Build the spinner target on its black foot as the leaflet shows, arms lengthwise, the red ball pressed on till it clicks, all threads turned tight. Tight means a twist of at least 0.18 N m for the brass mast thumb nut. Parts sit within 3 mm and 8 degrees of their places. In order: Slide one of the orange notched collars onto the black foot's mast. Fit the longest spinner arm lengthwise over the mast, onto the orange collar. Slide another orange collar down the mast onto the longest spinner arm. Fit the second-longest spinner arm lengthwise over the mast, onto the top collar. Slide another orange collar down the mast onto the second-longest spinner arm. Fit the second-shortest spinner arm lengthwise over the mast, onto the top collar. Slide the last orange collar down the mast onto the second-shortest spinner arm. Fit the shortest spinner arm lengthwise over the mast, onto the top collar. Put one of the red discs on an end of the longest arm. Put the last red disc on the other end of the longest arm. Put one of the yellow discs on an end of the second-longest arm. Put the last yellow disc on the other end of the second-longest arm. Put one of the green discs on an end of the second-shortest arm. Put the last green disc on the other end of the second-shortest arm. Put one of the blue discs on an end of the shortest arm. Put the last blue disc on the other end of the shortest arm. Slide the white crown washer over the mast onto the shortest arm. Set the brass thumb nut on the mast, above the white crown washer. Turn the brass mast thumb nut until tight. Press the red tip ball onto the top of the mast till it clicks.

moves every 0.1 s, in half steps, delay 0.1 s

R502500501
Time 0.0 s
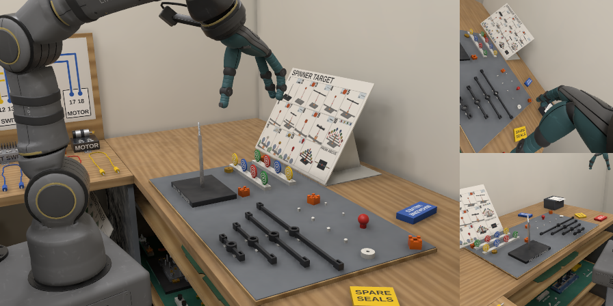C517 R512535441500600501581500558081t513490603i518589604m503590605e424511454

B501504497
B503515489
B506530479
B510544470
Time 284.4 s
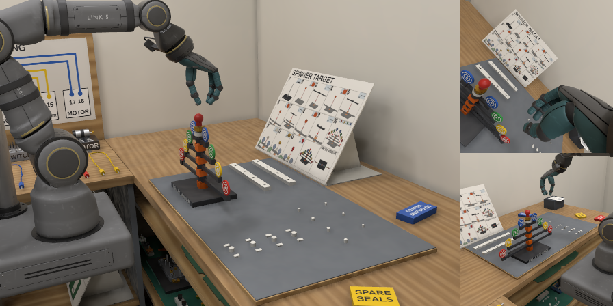C517 R488552530500600500592500540014t513526604i521553606m506553605e394511486

Rt500485500i500514500m500514500
Rt500485500i500515500m500515500
hold
Ri500505500
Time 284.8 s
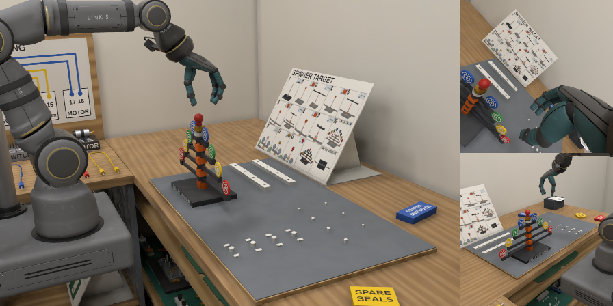C517 R488552530500600500592500540040t513513604i520566605m506566605e394511486

hold
hold
hold
hold
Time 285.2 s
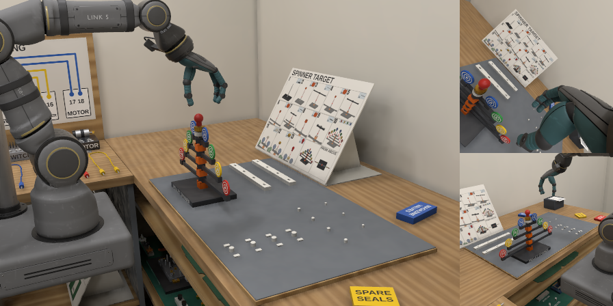C517 R488552530500600500592500540050t513508604i520571605m506571605e394511486

hold
hold
hold
hold
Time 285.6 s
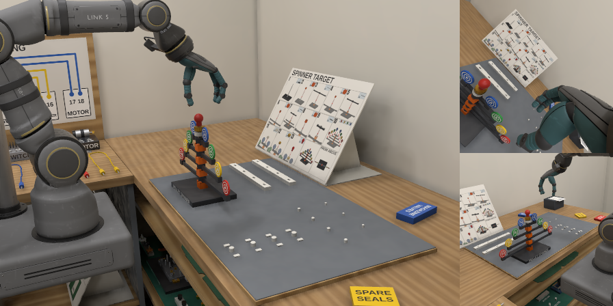C517 R488552530500600500592500540050t513508604i520571605m506571605e394511486

hold
hold
hold
hold
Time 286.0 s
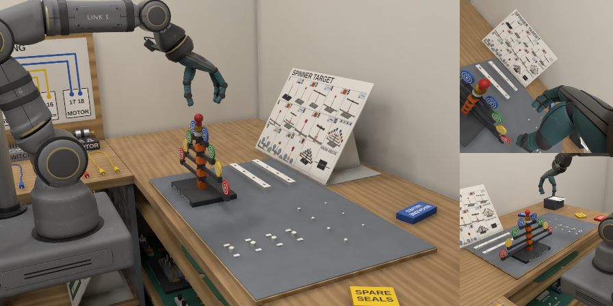C517 R488552530500600500592500540050t513508604i520571605m506571605e394511486

done
